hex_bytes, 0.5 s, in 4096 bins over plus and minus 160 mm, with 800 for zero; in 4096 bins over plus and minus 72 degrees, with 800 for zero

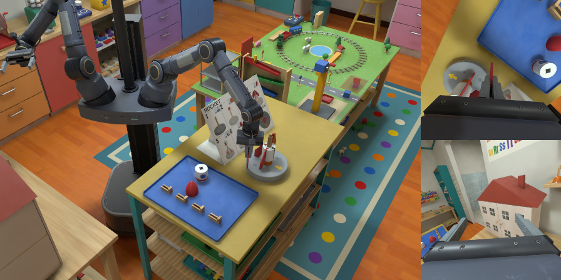R -859 898 1533, 13 7 -99, -99 10 -13, 110. L 171 1161 1259, 0 100 0, -100 0 10, 5. Base. Camera 1328, 0 65 76, 100 0 0

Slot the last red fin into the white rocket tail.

8017FC8008008008000006BC2EA7458037FB42CFFB800800800
